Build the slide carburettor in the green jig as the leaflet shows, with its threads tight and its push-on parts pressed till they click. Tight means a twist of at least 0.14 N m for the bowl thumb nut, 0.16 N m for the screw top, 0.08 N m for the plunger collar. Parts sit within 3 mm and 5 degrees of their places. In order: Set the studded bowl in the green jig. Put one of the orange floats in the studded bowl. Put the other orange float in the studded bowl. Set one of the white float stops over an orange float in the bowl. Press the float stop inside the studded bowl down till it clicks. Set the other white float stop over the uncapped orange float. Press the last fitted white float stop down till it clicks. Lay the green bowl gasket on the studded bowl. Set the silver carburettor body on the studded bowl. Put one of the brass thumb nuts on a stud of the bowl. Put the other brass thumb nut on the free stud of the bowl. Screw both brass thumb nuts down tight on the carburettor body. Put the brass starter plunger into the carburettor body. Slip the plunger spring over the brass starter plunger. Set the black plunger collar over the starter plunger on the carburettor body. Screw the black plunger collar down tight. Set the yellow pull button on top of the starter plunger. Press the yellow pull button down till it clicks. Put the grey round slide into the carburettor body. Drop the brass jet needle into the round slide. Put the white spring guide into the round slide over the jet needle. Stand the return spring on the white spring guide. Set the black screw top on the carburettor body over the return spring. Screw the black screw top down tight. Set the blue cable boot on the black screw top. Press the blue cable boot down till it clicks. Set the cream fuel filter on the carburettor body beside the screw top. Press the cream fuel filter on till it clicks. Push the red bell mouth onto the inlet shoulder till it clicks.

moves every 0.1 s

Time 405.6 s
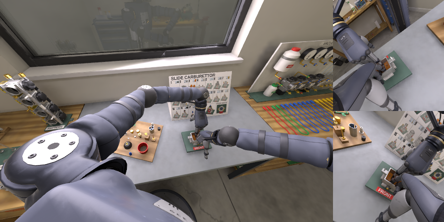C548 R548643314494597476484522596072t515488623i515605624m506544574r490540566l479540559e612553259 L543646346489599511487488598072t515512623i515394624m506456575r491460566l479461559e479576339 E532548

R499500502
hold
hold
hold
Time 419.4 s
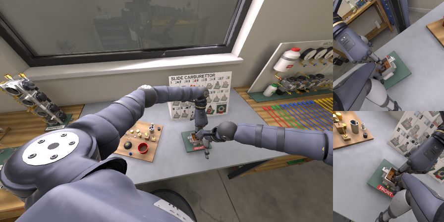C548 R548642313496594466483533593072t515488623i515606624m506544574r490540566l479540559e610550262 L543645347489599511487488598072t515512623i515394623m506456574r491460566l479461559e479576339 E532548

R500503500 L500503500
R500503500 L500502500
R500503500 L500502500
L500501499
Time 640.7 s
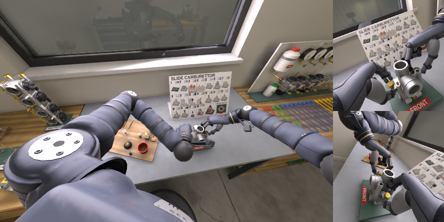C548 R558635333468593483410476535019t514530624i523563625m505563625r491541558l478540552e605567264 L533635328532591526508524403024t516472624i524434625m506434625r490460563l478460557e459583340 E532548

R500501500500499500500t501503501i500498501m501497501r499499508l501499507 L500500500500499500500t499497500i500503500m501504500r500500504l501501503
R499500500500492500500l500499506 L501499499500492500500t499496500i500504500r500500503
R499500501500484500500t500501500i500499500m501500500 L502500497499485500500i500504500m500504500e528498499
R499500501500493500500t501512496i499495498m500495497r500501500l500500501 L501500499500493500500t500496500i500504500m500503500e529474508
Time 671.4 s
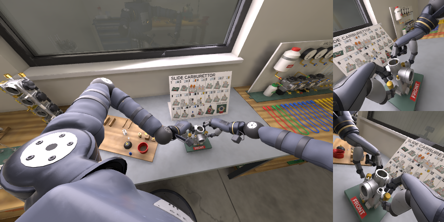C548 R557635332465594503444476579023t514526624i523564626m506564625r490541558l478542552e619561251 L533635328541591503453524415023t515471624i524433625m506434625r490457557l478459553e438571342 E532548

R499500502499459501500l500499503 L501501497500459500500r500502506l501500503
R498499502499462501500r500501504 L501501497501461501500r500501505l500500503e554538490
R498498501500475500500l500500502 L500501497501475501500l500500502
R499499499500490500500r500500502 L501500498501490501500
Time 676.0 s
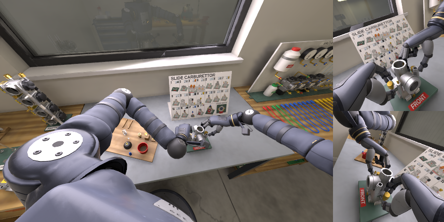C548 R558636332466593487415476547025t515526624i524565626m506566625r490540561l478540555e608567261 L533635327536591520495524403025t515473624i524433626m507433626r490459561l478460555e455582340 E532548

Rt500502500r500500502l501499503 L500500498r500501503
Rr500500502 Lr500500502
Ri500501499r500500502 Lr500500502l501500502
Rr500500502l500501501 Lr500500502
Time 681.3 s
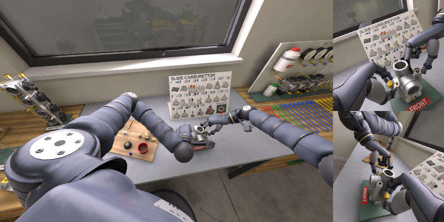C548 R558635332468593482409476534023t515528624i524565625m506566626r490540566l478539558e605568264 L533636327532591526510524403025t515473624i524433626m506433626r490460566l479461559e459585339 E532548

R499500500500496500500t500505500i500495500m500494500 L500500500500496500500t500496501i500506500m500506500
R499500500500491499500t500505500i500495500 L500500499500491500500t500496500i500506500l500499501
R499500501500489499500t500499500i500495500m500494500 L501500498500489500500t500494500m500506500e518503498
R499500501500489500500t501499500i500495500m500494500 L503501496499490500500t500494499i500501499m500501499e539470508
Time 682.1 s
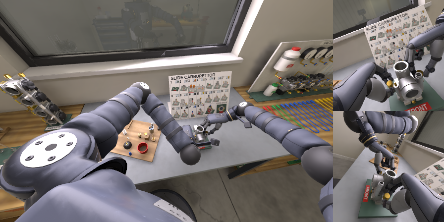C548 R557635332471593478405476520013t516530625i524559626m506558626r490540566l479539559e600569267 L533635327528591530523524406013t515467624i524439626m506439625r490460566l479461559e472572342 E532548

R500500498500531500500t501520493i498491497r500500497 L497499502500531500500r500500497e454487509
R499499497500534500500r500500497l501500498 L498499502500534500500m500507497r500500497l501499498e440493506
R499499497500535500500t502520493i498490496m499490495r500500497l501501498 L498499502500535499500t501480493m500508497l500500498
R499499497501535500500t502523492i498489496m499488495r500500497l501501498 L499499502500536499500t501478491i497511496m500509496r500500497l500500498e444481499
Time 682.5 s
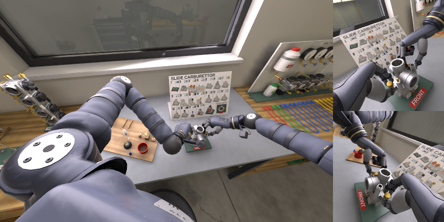C548 R558635332465593494427477564011t514532624i524558625m507558625r490540561l479540556e616564253 L533636328539591513474524406011t516467624i524441625m505442625r490460561l479460556e451567345 E532548

R499499498501535500500t503525491i497488495m499488494r500500497l500500498 L499499502500536500500t501475490i497512495m500510495r500500497l500500498e445482495
R498499498500535501500l500500498 L500499503500535500500t501479492i498511496m500509496l500499498e449488491
R497499498500535501500m499487494r500501497l500500498 L500499503500534499500t501477491i498512495r500499497l500499498
R497499499501533500500e487460517 L500499503500533499500t501479492i498511496l500499498
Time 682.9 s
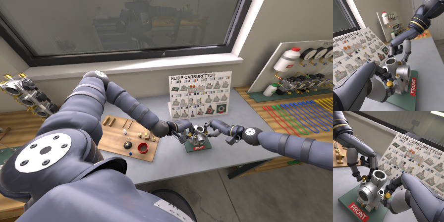C548 R557635332465593510463476590011t513532624i523558625m507559625r490540559l479540553e619550252 L533636328540592495436524427010t516466624i524441625m505442624r491460559l479460553e431560342 E532548

R499500499501525499500t505525491l500501498 L500498502500526499500t501477491i497512496
R500501498500512499500 L501498501499513499500t501476490m501509496r499499499l500499499
R500500499m499486493r499501499 Li497513495l500499499
R499499500500500500500 Lm500510496r499498499
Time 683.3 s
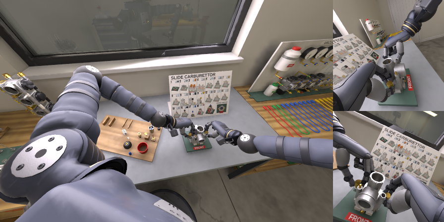C548 R557634331470593520490476596011t514533624i523558625m506559626r490541557l479541551e615543255 L533635328537591483417524449010t516466624i524440626m506441625r490459557l478458551e428556341 E532548

Lt499483494i498510496m500507497
Rr500502499 Lt499484494
hold
Lm500506498
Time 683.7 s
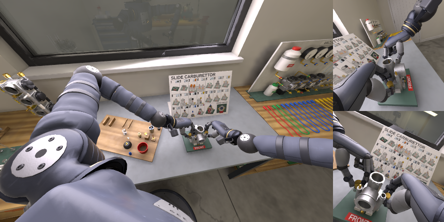C548 R557634331470593520490476597011t514533624i523558625m506559626r490543556l478541551e615542255 L533635328537591483418524449011t516467624i524440625m506441625r490457556l478458551e428556341 E532548

L500498498
hold
L500498499
Rt506524491l500501500
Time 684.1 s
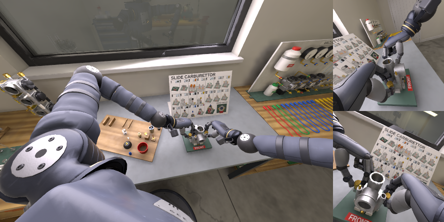C548 R557634331470593520490476597011t514533624i523558625m506559626r490543556l478541551e615542255 L533635328537591483418524448011t516467624i524441625m506441625r490457556l478458551e428556341 E532548

hold
hold
R499500500500498500500t504519494i499491497m499490495 L500498500500498500500t500487496i498507498m500505498
R499500500500495500500t501507498i500497499m500497498 L500498499500495500500t500496499i499502499m500502499
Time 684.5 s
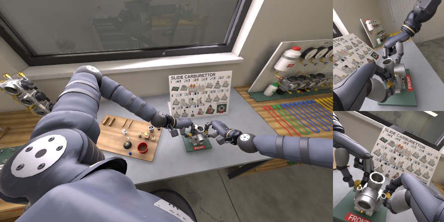C548 R557634332470593520489476596011t515532624i523558625m506558625r490543556l478542551e615543255 L533634328537591483418524448011t516467624i524440625m506441625r490457556l478458551e428556341 E532548

R499499500500488500500t500499500i500501500m500501500 L500498499500488500500t500501500i500499500m500499500e503506500
R499499500500481500500t500498500i499502500m501503500 L500499498500481500500t500502500i501497500m500498500
R500500501500471500500t500497500i499504500m500504500 L500500497501471500500t501502499i501495500m500496500
R501501502500463500500t500497500i500505500m500504500 L499501496500463500500t501503500i500495500m500496500
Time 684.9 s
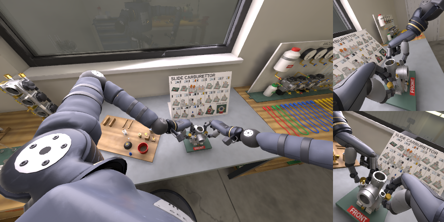C548 R557635332467593513469476592016t514530624i523559625m506561626r490543556l478542551e619551251 L533635328540591491431524432016t515470624i525439625m506439625r490457556l478458551e431562342 E532548

R504501503500459500500t500496500i500505500m500505500r500498504l500500502 L500501496500459500500t500504500i499495500m500494500r500500503l501502502
R503501502500458501500t500498500i501504500m500503500r500499503l501498505 L501501497500458500500t499503500m500496500r500501504l500501503
R500500502500459501500t501500500r500498507l501497506 L500502497500458501500r500502507l501502506
R498499502500462500500r500499504l500498503 L500502497500461501500r500501504l500501503e554537490
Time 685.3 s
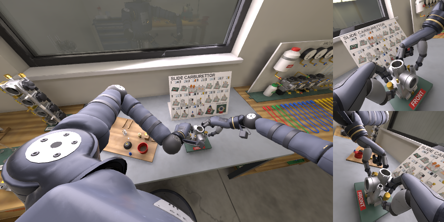C548 R557636332466593490419476553024t514526624i524565625m506566625r490542560l479540555e612566257 L533635328537591518488524404025t515473624i524434625m506433625r490459560l478460554e449579341 E532548

R498498501499475500500r500500504l500500502 L500501496500475501500r500499503l501502503
R499499499t500501500r500500502l500500502 L500500498501490501500r500500502l501501503
Rr500500502l501499503 L499500499
R500500498500500500500r500500502 Lr500500502l500500502
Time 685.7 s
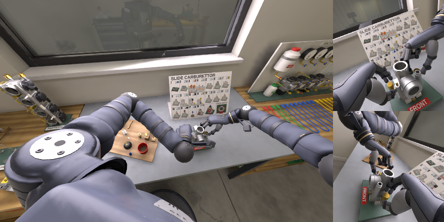C548 R557635332468593482409476534023t515528624i523565625m506566625r490541564l478539558e605568264 L533635327532591526509524403025t515474624i524434625m506433625r490459564l479461558e459585339 E532548

Rr500500502 L500500499500500500500r500500502
R499500499i500502501r500499501 Lr500501501
Rr500499501 Lr500501501
hold
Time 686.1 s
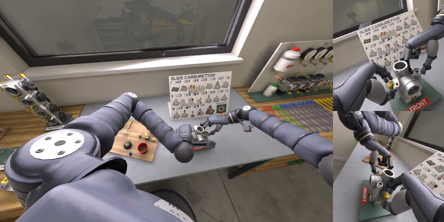C548 R557635332468593482409475534023t515528624i523565625m506566625r490541566l479539560e605568264 L533635327532591526509524403025t515474624i524434625m506433625r490459566l478461559e459585339 E532548

Ri501502500
L499500500
L499501500
hold
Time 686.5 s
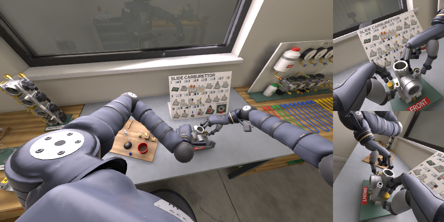C548 R557635332468593482409476534023t515528624i523565625m506566625r490540566l479539560e605568264 L533635327532591526509524403025t515474624i524434625m506433625r490460566l478461559e458585339 E532548

hold
hold
R499500499500496500500t500505500i501496500m500495500 L500500499500496500500t500496500i500505500m500505500
R499500499500492500500i500496500 L500500498500492500500
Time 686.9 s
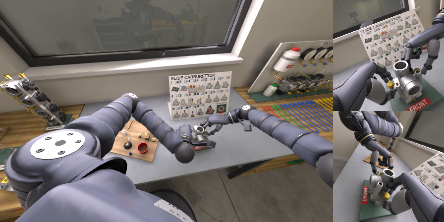C548 R557635332469593481408475530019t515530625i524563625m506563626r490540566l479539560e604568264 L533635327531591527513524404021t515472624i524436625m506435625r490460566l478461559e459586339 E532548

R499500499500490500500t500505500i500496500m500495500 L502500497499490500500i500505500m500505500e518503498
R499499499500489499500t500499500i500496500m500495500 L503500496499490499500t500497501i499500500m500505500e538469509
Ri500496500m500495500 L501499499500493500500t500497501i500500499m501500500e542450513
R500500499500499500500i500495500m500500499 L499499502501499501500t500497500i500500499m500501499e524463508
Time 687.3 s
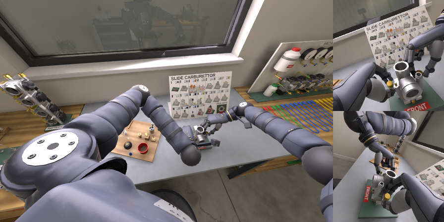C548 R557635331472593477405476520015t515529625i524558625m506559626r490540566l479539560e599569268 L533635327528591530524524406016t515468625i524436625m506438626r490460566l478461559e472576341 E532548

R501501498500510500500i500495500m500501499 L498499501500509501500t500494500e498479507
R501500498500522500500t500503499i500498500m500498499 L497500501500522500500t500495499i500502500m500504499e474484509
R502499498500531500500t501512497i499497498m500493498r500500499l500501499 L498500502500531500500t501489497i499506499m500507498r500500498l501499498e453489509
R502499498500535500500t502521494i498493497m500489496r500500497l500500498 L498500502500534500500t501482493i498510497m500510496r500500497e441492506
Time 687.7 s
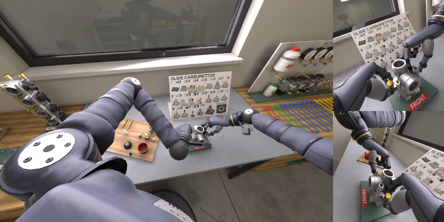C548 R557635331466593488416476549012t514531624i524556625m506560626r490540566l479539559e610567260 L533636327536591520492524403013t516466625i524437625m506439625r490460565l479461558e463569344 E532548

R501499497501536500500t503526490i497489495m499485493l501500497 L498499503500536500500t501478490i498511496m499511495l501499497
R501499497501536500500t503521493i498491497m499486494r500500497l501500497 L499499503500536500500t501477490i498512496m499512495r500500497e442481499
R500499498500536500500t502516495i499494498m499488495r500500497 L499499502500536500500r500500497l500500498e444484494
R499499498500535500500r500500497l500500497 L499499502500536499500l500500498e448489490
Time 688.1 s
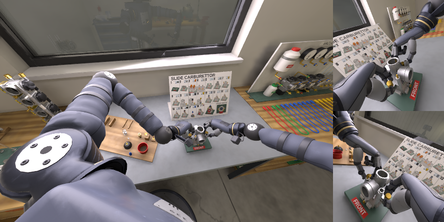C548 R557635331465593506452476585010t514532624i524555625m507560626r490540562l479539556e620558249 L533636327540592499445524420011t516465624i524438625m506440625r490460561l479460556e440563344 E532548

R499499498501534500500t503519494i498493497m499486494r500500497 L499499502500535499500r500500497l500500498
R499499498501533501500t503521492i498492496m499485492r500500497l500500498e486462518 L500499502500533499500
R500499498500526500500t504524491i498491496m499484492r500501497l500501498e489477513 L500499502500525499500r500499497l500499498
R501500499499513499500t505524491 L500499501500513500500
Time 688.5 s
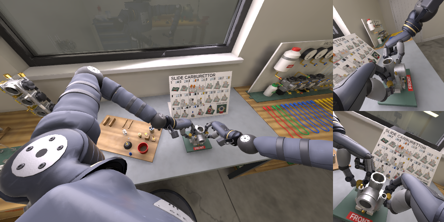C548 R557635331470593520490476597010t513533624i523554624m508560626r491540558l479540553e616544254 L533635328538591483418525449011t516465624i524438625m506440625r490459558l478460553e429556341 E532548

Rt505520493i499494498m498485493l500501498 L500499499
Rt504517494i499495498m497486493r499501499l500501499 Lt500478490r500499498l500499498
Rt504520493i498494497m497485492r499501499l500501499
R501500499501499500500t502510497i499497498m500492496 L500499499499499500500t500488496i499506498m500506498r500500499l500500499
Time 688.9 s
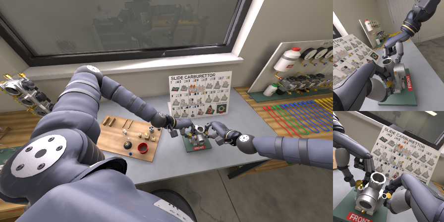C548 R557635331470593520491476597010t514533624i524555624m505559625r490541557l478541551e616543255 L533635328537591483417524450011t516464624i524438625m506440625r490458556l478459551e429556342 E532548

R501500500501497500500t499500500i500499500m502500500r501499501l500499501 L500499499499497500500t501500500i500501500m500501500r500501501l500501501
R501499500500492500500t500498500i500501500m502502500r501499501l500499501 L500499498500491500500t500502500i500498500m500499500
R501499501500485500500t499497500i500502500m501503500 L500499497500485500500t500502500i500497500m500497500r500500501
R500499501500476500500t500496500i500503500m501503500 L500500497500476500500t500503500i500496500m500496500
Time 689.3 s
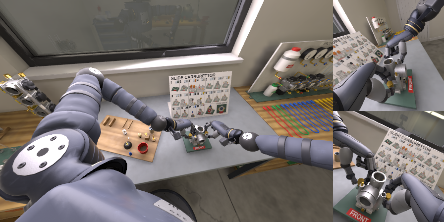C548 R557635331468593517480476595015t514530624i524557625m507562626r491540558l478540552e618546253 L533635328539591487424524440016t516467624i524436625m506437625r490459557l478460552e429558342 E532548

R501500502500466500500t500495500i500507500m500505500r500500502l501500502 L501500497500466500500t500503500i500496500e517534500
R503501502500460500500t501498500i500507500r499500504l501498503 L501500496500460500500i500499500m500498500
R503501502500458500500m499502499r499499504l501499505 L500501497500458500500t500503500i500501500r500500502l501500502e546540501
R501500503500458501500m499500499r500498503 L501501497501458500500t500503500l501502503
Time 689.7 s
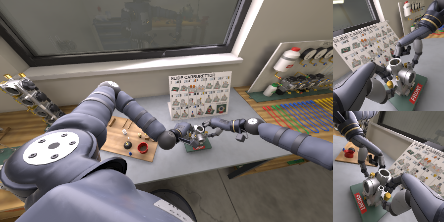C548 R558635332465594496428476565024t515527624i524565625m507567625r490540562l479539556e618561252 L533635327539591512472524407022t516471624i524434625m506434625r490459559l478460553e440573342 E532548

R499500503499460501500r500500502l500500503 L501500497501459500500t499503500m500499500r500501506l501501505e557538493
R498499501499468501500r500500502 L501500497500467500500i500499500r500501504
R498499499500483500500l500500502 L500500498500483500500i500499500r500500504l500500503
Ri500502501r500500502 L500500499r500500502l500500502
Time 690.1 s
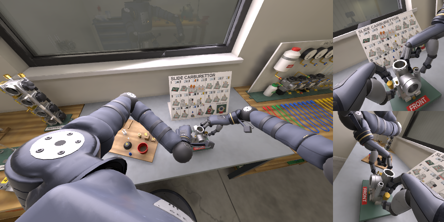C548 R558635332468593483410475535023t515527624i524564624m507566625r490539564l479539559e606567263 L533636327533591525508524403025t515473624i524433625m506433625r490460564l479461558e457585339 E532548

Lr500500502l500500502
Lm501500500r500500502
Ri500503501r500501501
hold
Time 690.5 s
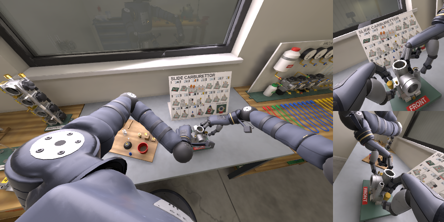C548 R558635331468593483410475535024t515527624i523565625m507566625r490540566l479539559e606567263 L533635327532591525508524403025t515473624i524433625m507433625r490460566l479461559e458585339 E532548

R499500499 L500500501
Ri501503500m500499500
Ri501504500
hold
Ri501504501
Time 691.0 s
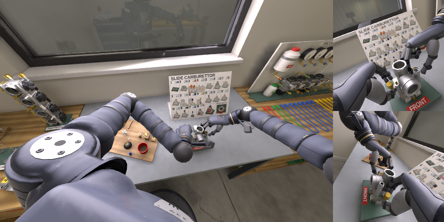C548 R558635332468593483410475535023t515527624i523565625m507566625r490540566l479539559e606567263 L533636327533591525508524403025t515473624i524433625m507433625r490460566l479461559e458585339 E532548

Rt500503500i501500501m500497500 L499500500500499500500t500498500i500503500m500503500
R499500500499496500500t500504500i500496500m500496500 L499500500500495500500t500496500i500504500m500505500
R499500500499491500500t500504500i500495500m500496500 L500500499500491500500i500504500m500505500
R499500501500489499500t500504500i500494500m500495500 L502500497500490500500t500497500i500505500m500505500e520502498
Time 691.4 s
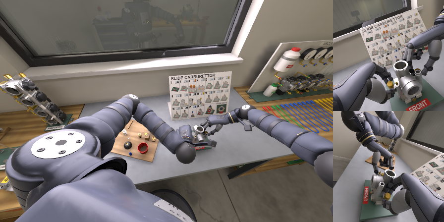C548 R558635332469593480408475529017t515530624i524562625m507562625r490540566l479539559e604568265 L533635327531591527515524404018t515470624i524437625m507438625r490460566l479461559e460587338 E532548

R499500501500489499500t500499500i500495500m500495500 L503501496499490500500t500497500i500505500m500505500e541468509
R500500500500493500500i500494500m500501500 L501499499500493501500i499500500m500501500e541453513
R501500499500499500500i500494500 L499499502501499501500t500497500i499500499
R501501499500511500500i500497500m500499500 L499500501500510501500t499500500i500502499m500503499e497481506
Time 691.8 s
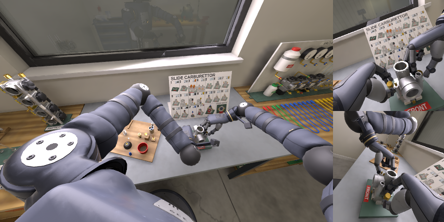C548 R557635332471593478405476522015t515529624i524556626m507562625r490540566l479539559e599569268 L533636327528591530521524405015t515468624i523437625m507439626r490460566l479461559e472575341 E532548

R500500498500524500500t501511498i499495498m499493498r500500499l500500499 L498500502500523500500t501490497i499508498m499507497r500500499l500500499
R501499498500532500500t502520494i497492496m499489496r500500497l501500497 L498500503500531500500t501482494i498512497m499511496r500500497l501500497e456483510
R502499497500535500500t503526491i497489495m499487494 L498500502499534500500t502477491i498512496m499511495e437492506
R501499498501535500500t502523491i498492496m499486493r500500497 L498499502500536500500t501475490i498512496m499511495r500500497
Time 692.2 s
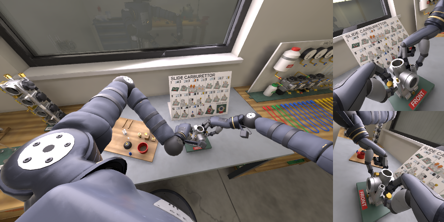C548 R557635331465593490421476556008t514534624i523552624m506561626r490540563l479539557e614565256 L533635328537591517485524404011t516467624i523440625m506441625r491460564l479461557e456568345 E532548

R500499498501536500500t503520493i499493497m499484493r500500497l501500497 L498499502500536500500r500500497l501500498e443480499
R500499498500536500500t504522492i498492497m499483492 L499499502500536500500t501477491m500511495l500500498e444484494
R500499498500535500500i498493497r500500497 L499499502500536499500t500477491i498513495r499500497l500500498
R499499499501534500500t504514496i499497499m500486494r500500497l500500498 L498499502500535499500r499500497l500500498e461486491
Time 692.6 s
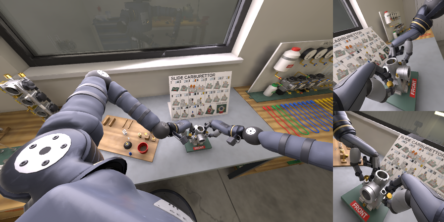C548 R557635331466593511464476590007t513534623i523551624m505561626r491540560l480539554e620553250 L533635328540591494434524429011t516466624i524440625m506441625r490460560l479461555e434561343 E532548

R500498499501534500500t505514495e486465518 L499499502500533500500
R502499499500525500500m501485493r499501498l500501498 L499499501500524500500r500499497l500499498
R504500500500512499500i500500499r499501498 L499499500500512500500
Rt503515495m499484492l500501499
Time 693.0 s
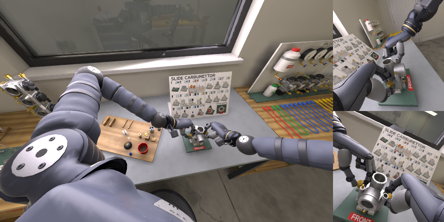C548 R557636330470593520491476597006t514535623i523550623m507562627r490541557l479540552e616544255 L533636328537591483417524450011t516465624i524439625m506440625r490459557l478460552e429556342 E532548

Rt503517494i499498499m498482491r500501499l500501499 Lt499479491r500499499l500499499
Rt503518493i499497499 Lt499480492
R504500501500499500500t502509497i500499499m500491496 L499500498499499500500t499490497i499507498m500506498
R504500501500497500500t501500500i500501500m501500500r500499500l500499501 L499500498499496500500t500501500i500499500m500501500r500501500l500501501
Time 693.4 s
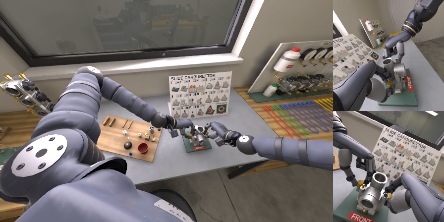C548 R557636330470593520490476597005t514536623i523550623m505562627r490541557l479541551e616544255 L533636328537591483417524449011t516465624i524439626m506440626r490459557l478459551e429556341 E532548

R504500502501492500500t500498500i500502500m501501500 L500500498500491500500t500502500i500498500m500499500
R503499503501485500500t500496500i500503500m501502499 L500500497500484500500t500503500i500498500m500498500
R503499503501475500500t500495500i500504500m501503499 L501500497500475500500t500504500i500497500m500497499e505525499
R503499504500465499500t500493501i501511501m500504499r500500502l501500502 L501500497500466500500t500505500i499496499m500494499r500500502l501500502
